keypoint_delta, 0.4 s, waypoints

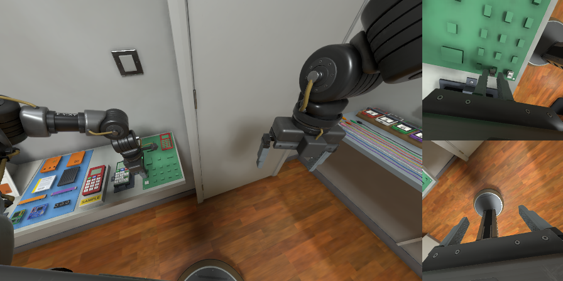R 180 276 208, 0 100 0, 100 0 -7, 110. L -312 564 370, 0 100 0, 35 0 -94, 20. Camera 596, 0 69 72, 100 0 0

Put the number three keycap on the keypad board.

R500500500 L499506501503499502498499500
